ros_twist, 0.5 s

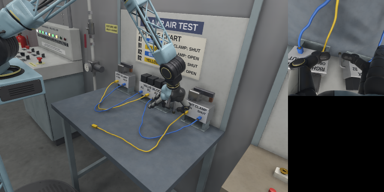R 681 -420 104, 39 13 -91, -33 94 0, 32, tips 0 -28 158, 30 123 159, 0 27 160, -30 123 158. Camera -48 -886 577, 66 62 -43, 70 -71 5

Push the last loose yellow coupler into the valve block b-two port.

twist: {linear: {x: -0.114, y: 0.085, z: -0.011}, angular: {x: 0.03, y: 0.00, z: 0.71}}
gripper: {position: 0.032}
thumb: {thumb_x: 0.000, thumb_y: 0.000, thumb_z: 0.000}
index: {index_x: 0.000, index_y: 0.000, index_z: 0.000}
middle: {middle_x: 0.000, middle_y: 0.000, middle_z: 0.000}
ring: {ring_x: 0.000, ring_y: 0.001, ring_z: -0.002}
